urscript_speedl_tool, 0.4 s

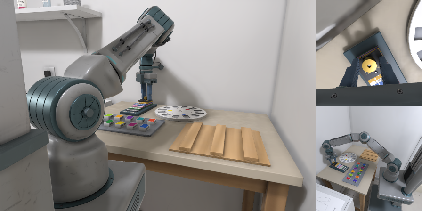R -56 204 1030, 1 100 0, 65 -1 -76, 36. Base. Camera 255, 0 23 97, 100 -1 0

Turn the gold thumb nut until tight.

speedl(in_tool([0.000, 0.001, 0.001, 0.00, 0.00, -0.02]), a=5)
rq_move(225)
set_base([0.000, 0.000, 0.000])
